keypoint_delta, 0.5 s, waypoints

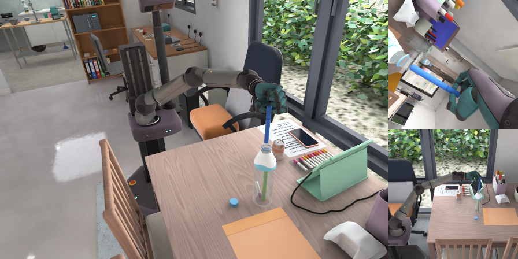R 193 390 694, -41 0 -91, 91 -3 -41, 3, tips 18 34 107, 19 58 108, 7 45 62, -10 43 56, -22 42 51. Camera 780, -4 53 85, 100 8 0

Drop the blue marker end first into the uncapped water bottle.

R500513500505503498496504502t502506498i501495497m500500500r500500500l501499501
